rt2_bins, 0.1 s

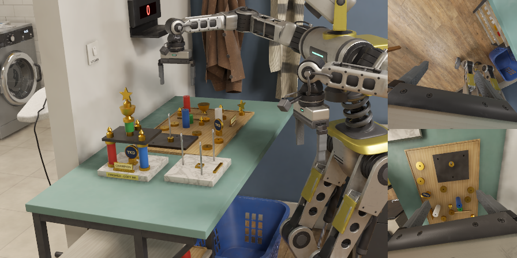R 467 -451 230, 3 3 -100, 86 -51 1, 110. L 308 351 229, 0 0 -100, 0 -100 0, 110. Base. Camera 937 1616 793, -23 -91 -34, -96 26 -5

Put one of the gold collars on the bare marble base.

0 122 144 121 137 123 126 0 128 128 128 128 128 128 0 128 128 128
